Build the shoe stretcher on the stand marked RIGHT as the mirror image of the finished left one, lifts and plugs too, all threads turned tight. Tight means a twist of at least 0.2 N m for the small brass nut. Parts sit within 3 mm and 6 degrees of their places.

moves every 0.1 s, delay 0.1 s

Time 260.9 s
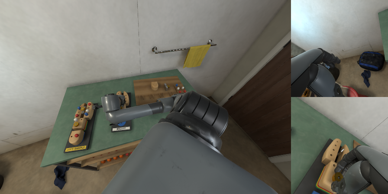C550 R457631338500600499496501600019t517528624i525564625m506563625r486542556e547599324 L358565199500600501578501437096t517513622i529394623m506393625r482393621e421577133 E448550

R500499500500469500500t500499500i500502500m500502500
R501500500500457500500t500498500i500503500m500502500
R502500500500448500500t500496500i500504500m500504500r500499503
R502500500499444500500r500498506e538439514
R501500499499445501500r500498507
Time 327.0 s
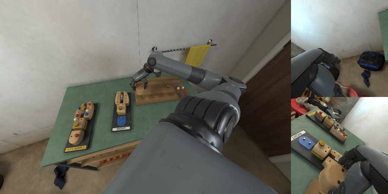C550 R486611359500600500400500491052t517511624i527580625m506579625r487542556e585569317 L358564199500600501578501437096t517513622i529394623m506393625r482393621e421577133 E448550

R463502450e495493509
R463505450
R463509450
R464514451
R469522457500501501500e478527509
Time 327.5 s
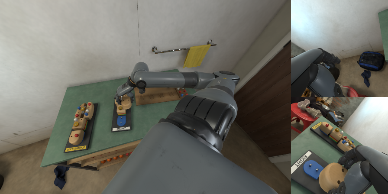C550 R466615332501600500400501491052t517511624i527580625m506579625r487542556e578566325 L358565199500600501578501437096t517513622i529394623m506393625r482393621e421577133 E448550

R474528465e479542500
R484531479e486534495
R494532492
R499530499t501520497r500501500
R500525500
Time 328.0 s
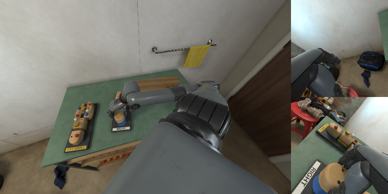C550 R458631322500600499400500492052t517511624i527580625m506579625r486542556e572581324 L358565199500600501578501437096t517513622i529394623m506393625r482393621e421577133 E448550

R501515500
hold
hold
hold
R500501501500499500500
R499503501499499500500
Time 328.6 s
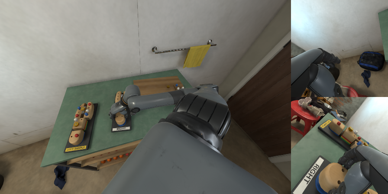C550 R458635322500600500400500491052t517512624i527580625m506579625r486543556e572582323 L358565199500600501578501437096t517513622i529394623m506393625r482393621e421577133 E448550

R499504501499499500500
R500504501
R500504501
R500504500
R500504500
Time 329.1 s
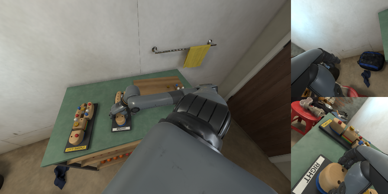C550 R458638323500600499400500490052t517512624i527580625m506579625r486543556e571583323 L358565199500600501578501437096t517513622i529394623m506393625r482393621e421577133 E448550

R500505500
R500505500
R500504500
R500503500
hold
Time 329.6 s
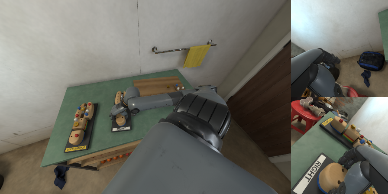C550 R458640323500600499400500490052t517512624i527580625m506579625r486543556e571584322 L358565199500600501578501437096t517513622i529394623m506393625r482393621e421577133 E448550

R500500500
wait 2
Rt500510499i500495499m500495499
Rt501500500i500499500m500499500
Rt500499500i500501500m500501500
Rt500499500i500502500m500502500
Rt500499500i500502500m500503500
Rt500498500i500503500m500503500
Rt500494500i501506500m500507500r500499504
Rt500496500r500498506
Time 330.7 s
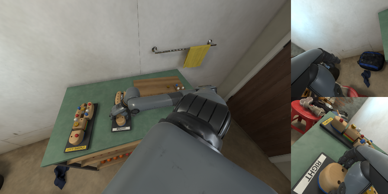C550 R458640323500600499400500490059t517508624i527584625m506583625r486543556e571584322 L358565199500600501578501437096t517513622i529394623m506393625r482393621e421577133 E448550

Rt500498500r500497507
Rr500499506
R500493500
R500480500r500500503
R506469509500502500500
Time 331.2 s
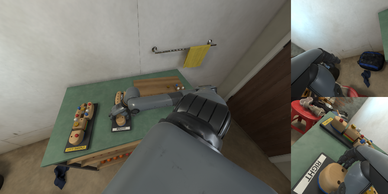C550 R458638323500600499400500490067t517505624i527588624m506588625r487541565e571583323 L358565199500600501578501437096t517513622i529394623m506393625r482393621e421577133 E448550

R516464525500505500500
R526467539500509500500e524469496
R534476548500511500500e528476486
R539484552500513500500
R541488553500515499500
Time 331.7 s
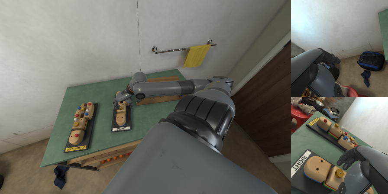C550 R470622340499600499400499504067t517505624i527588624m506588625r487540567e583569319 L358565199500600501578501437096t517513622i529394623m506393625r482393621e421577133 E448550

R543492552500516499500
R546495552500516499500
R548497551500517499500
R549498549500517499500
R551500547501518500500
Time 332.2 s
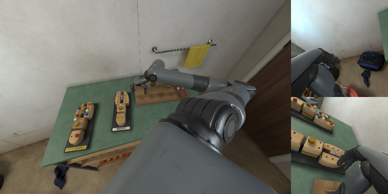C550 R494618367499600499406499533067t517505624i527588624m506588625r487540567e591569308 L358565199500600501578501437096t517513622i529394623m506393625r482393621e421577133 E448550

R552502545501518500500
R553504543500517499500
R554506541500516499500e503500494
R556510539501516499500e503500494
R557513536501515499500e501503496
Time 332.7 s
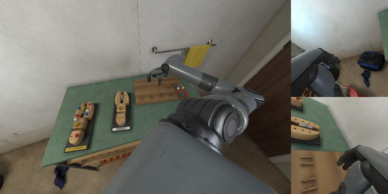C550 R523620390498600499420499560067t517505624i527588624m506588625r487540567e593571303 L358565199500600501578501437096t517513622i529394623m506393625r482393621e421577133 E448550

R557517532500514500500e500505497
R554523527501512500500e499506498
R543527519501510499500
R527528510500507499500
R513522504500504499500
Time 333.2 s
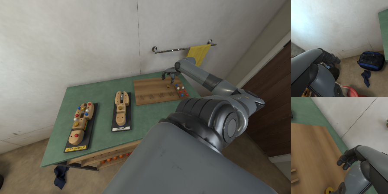C550 R550631404498600500436499577067t517505624i527588624m506588625r487540567e592574302 L358564199500600501578501437096t517513622i529394623m506393625r482393621e420577133 E448550

R504511501
hold
hold
Rt500503500i500496500m500497500
R500501500t500508500i499491500m500492500
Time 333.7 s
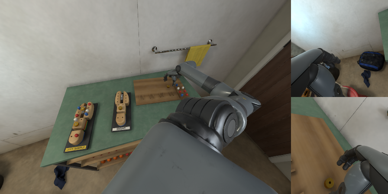C550 R552635404499600500437499578067t517505624i527588624m506588625r487540567e592575302 L358564199500600501578501437096t517513622i529394623m506393625r482393621e421577133 E448550

R500502500t500512500i499487500m500488500
Rt500511500i499488500m500488500
R500501500t500510500i499490500m500489500
R500501500t500508500i500495500m500495500
Rt500502500i500497500m500496500
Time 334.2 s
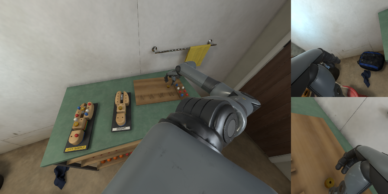C550 R552636404499600500437499578036t517519624i526572625m506572625r487540567e592575302 L358564199500600501578501437096t517513622i529394623m506393625r482393621e421577133 E448550

R500501500t500503500
R500501500i500498500m500498500
R500502500t500507499i500496500m500496499r500500498
R499507500t500501500i500501500m500500499r500501500
R499512500500501500500i500501500m500501500r500500501
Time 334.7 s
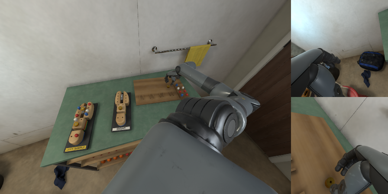C550 R552637404499600500437499578027t517525623i525568625m506568624r487540566e591576302 L358564199500600501578501437096t517513622i529394623m506393625r482393621e421577133 E448550

R500517500r500500501
R500520500
R500518500
R500513499
R500506499
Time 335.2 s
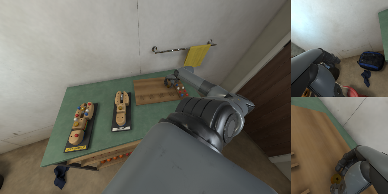C550 R551646404499600500438500579030t517524624i526570625m506570625r487540567e589580302 L358564199500600501578501437096t517513622i529394623m506393625r482393621e421577133 E448550

R500502500
hold
hold
Rt500504500i500498500m500497500
Rt500506500i500495500m500495500
Rt500506500m500495500
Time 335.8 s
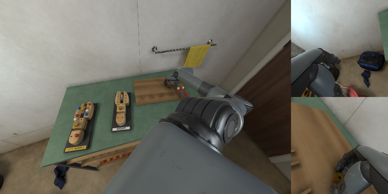C550 R551647404499600500438499578027t517525624i525569625m506569625r487540567e589580302 L358564199500600501578501437096t517513622i529394623m506393625r482393621e421577133 E448550

Rt500505500i500495500m500495500
Rt500500499i500495500m500499500
Rt500499500i500495500
Rt500504499i500499500m500498499
Rt501510498i500499499m500496499r500500498
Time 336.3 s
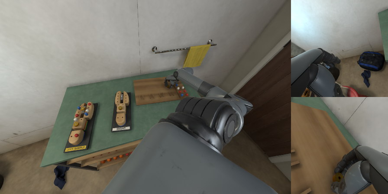C550 R551647404499600500438499578020t517527624i525562625m506565625r487540567e589580302 L358564199500600501578501437096t517513622i529394623m506393625r482393621e421577133 E448550

R500498500t501511498r500500497
R499490499500498500500t500508498i500498499m500496499r500500497
R496480498501495500500t500508498i500496499m500495498r500500497
R485471494500487500500t500508498m500494498r500500497
R471466489500479500500r500500497
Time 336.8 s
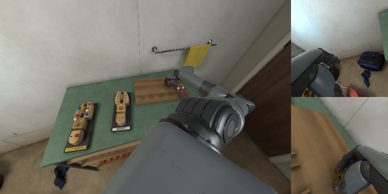C550 R550641404499600501434499575018t517530623i525563625m506565625r487540563e591577302 L358564199500600501578501437096t517513622i529394623m506393625r482393621e421577133 E448550

R458469484500471500500t501509498i500496499r500500497
R449476480499465500500t501511497i500495498m500493497r500500497
R444482479499460500500t501512497
R443486478499457500500i500495499m500492497r500501498
R442489478499455500500t501513496
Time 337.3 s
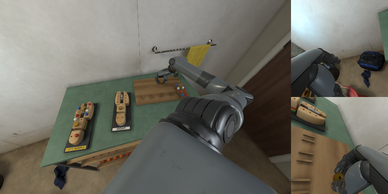C550 R525628394500600500403499524017t517530624i525563624m506565625r487540559e586574313 L358564199500600501578501437096t517513622i529394623m506393625r482393621e421577133 E448550

R442491478499454501500
R442493478499453501500r500501499
R442495477500453500500
R441496478500454500500
R442497478499456500500
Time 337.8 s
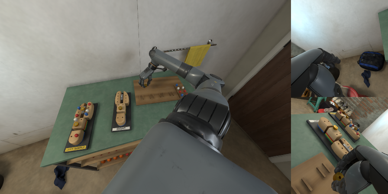C550 R494625383500600500419500442017t517531623i525563625m506565625r487542557e564574333 L358564199500600501578501437096t517513622i529394623m506393625r482393621e421577133 E448550

R442499477499458501500
R442501477500461501500
R444503478500466500500e439500514
R448505480500471500500e444490512
R461508485501478500500e458489508
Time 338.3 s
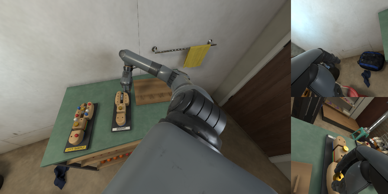C550 R464626371500600499477499403017t517531623i525563625m506565625r487542557e532576343 L358565199500600501578501437096t517513622i529394623m506393625r482393621e421577133 E448550

R474509490501486501500e471496503
R488506495500494501500
hold
R501500500500500500500
hold
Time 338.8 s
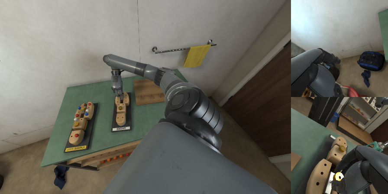C550 R454629367499600499495499400017t517531623i525563625m506565625r487542557e524575344 L358564199500600501578501437096t517513622i529394623m506393625r482393621e421577133 E448550

hold
R500502501
R501504501
R501505501
R501505500499500501500
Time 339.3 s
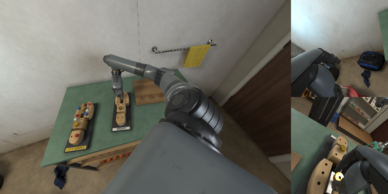C550 R454630368499600499495499400017t517531623i525563625m506565625r487542557e524575343 L358565199500600501578501437096t517513622i529394623m506393625r482393621e421577133 E448550

R500505500
R500505500500500500500
R500505500t501511497i500494498r500501499
R500504500
R500504500
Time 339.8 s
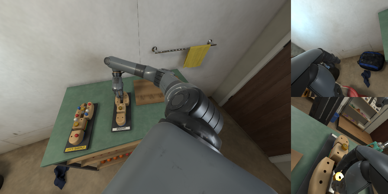C550 R454633368499600498495498400017t517531623i525563624m506565625r486543556e523576343 L358565199500600501578501437096t517513622i529394623m506393625r482393621e421577133 E448550

R501504500t500510498i500496499m500493497
R501503500t500508498i500497499m500494497
R500501500
Rm500494498
hold
R500500500500502500500t501509498i500496499
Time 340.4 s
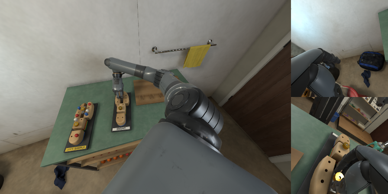C550 R455634368499600498495498400017t517530624i525563624m506565624r486543556e523577343 L358565199500600501578501437096t517513622i529394623m506393625r482393621e421577133 E448550

R500501500500512500500t501510498m500493498
R500501500500524500500
R500501500501536500500t501511497i500495499m500493497
R500501500501546501500t501513496m500492497
R500501501500551501500t501514496i500493498m500491497
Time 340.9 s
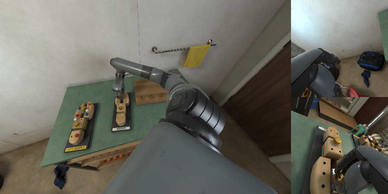C550 R454634368499600500448499415017t517531624i525563624m506565624r486543556e537579341 L358565199500600501578501437096t517513622i529394623m506393625r482393621e421577133 E448550

R500501501500552501500t501514496
R500502501501552500500
R500502502501552500500m500491496
R500502502501551501500
R500501502501551501500
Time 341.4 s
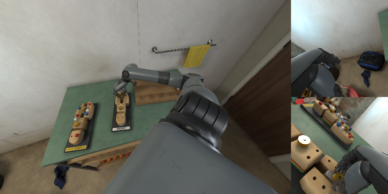C550 R454634368500600501400500493016t518531624i525563624m506564624r486543556e559577335 L358565200500600501578501437096t517513622i529394623m506393625r482393621e421577134 E448550

R500501501501551501500
R500501501501552501500
R500501502501553501500
R500501502501553500500
R501500502501552500500
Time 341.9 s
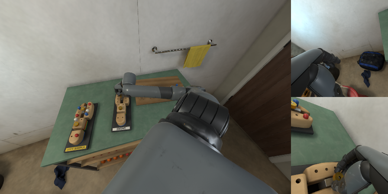C550 R454634368500600500436500577016t518531624i525563624m506564624r486543556e558593325 L358565200500600501578501437096t517513622i529394623m506393625r482393621e421577133 E448550

R501500502501552500500
R501500502501552500500
R501500501501550500500t499515495m500492497
R501500500501542499500
R501500500500531499500
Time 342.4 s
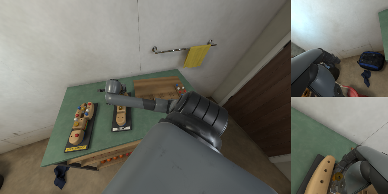C550 R454634368500600501521500598017t517530624i525563624m506564624r486543556e535607318 L358565199500600501578501437096t517513622i529394623m506393625r482393621e421577133 E448550

R501500500500517500500
hold
hold
hold
R502499500499498499500t501511497i500495499m500494498
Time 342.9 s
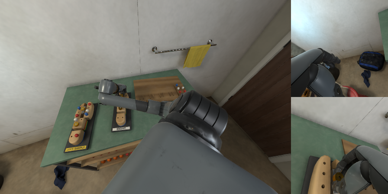C550 R454634368500600501536499593017t516530623i525562624m506564624r486543556e530608317 L358565199500600501578501437096t517513622i529394623m506393625r482393621e421577133 E448550

R503499500498494500500t500504499i500498499m500498499
R503499500499484500500t500499500i500501500m500501500
R503499500499473500500t499499500i500501500e530491508
R502499499499460500500t499499500i500502500m500502500
R501500499500450500500t499499500i500502500m500503500
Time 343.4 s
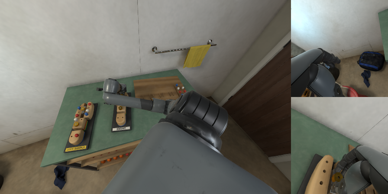C550 R455634368500600499500501600022t517527624i525565625m506565624r486543556e541605320 L358565199500600501578501437096t517513622i529394623m506393625r482393621e421577133 E448550

R501500499500445501500t500497500i500504500m500504500
R500500498499444501500m500502500e545468513
R500499498499444501500m500501500
R499498498499445501500r500499501 L500500499
R499498498499447501500r500499505
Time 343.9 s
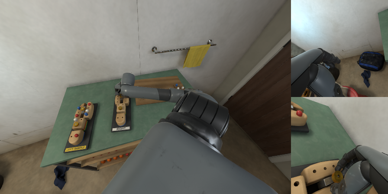C550 R455634368501600500416501555028t517524624i526569625m506568624r486543556e561588327 L358564199500600501578501437096t517513622i529394623m506393625r482393621e421577133 E448550

R500499499499448501500m500501500r500498506
R501499500499450501500r500499505 L499500501
R500498501499451502500r500499505e481487516
R499498500499449502500
R499498499499446502500
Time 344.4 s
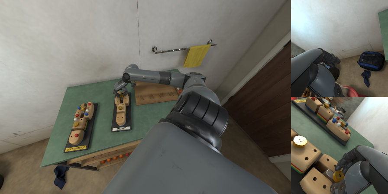C550 R455634368501600501406501466029t517524624i526569625m506569624r487541564e554577337 L358565199500600501578501437096t517513622i529394623m506393625r482393621e421577133 E448550

R499498499499445501500
R499498499499445501500r500500501
R498498499499445501500
R498499499499445500500r500500501
R499499499500451500500
